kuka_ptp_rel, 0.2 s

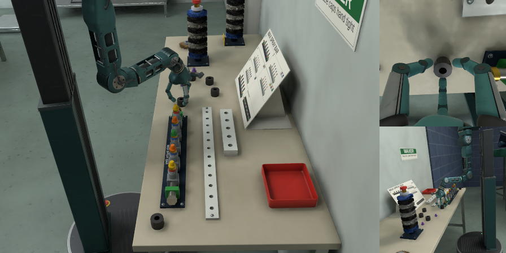R joints -31 -7 103 10 -57 164, 352 184 32, 0 -1 -100, -71 -71 0, 48, tips 0 -32 152, 28 16 152, -28 16 152. Torso joints 779. Base. Camera 138 -1230 895, 14 80 -58, 98 -20 -3

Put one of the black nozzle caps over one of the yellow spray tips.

PTP_REL {A1 0.02, A2 0.08, A3 -0.77, A4 0.10, A5 0.68, A6 -0.17}
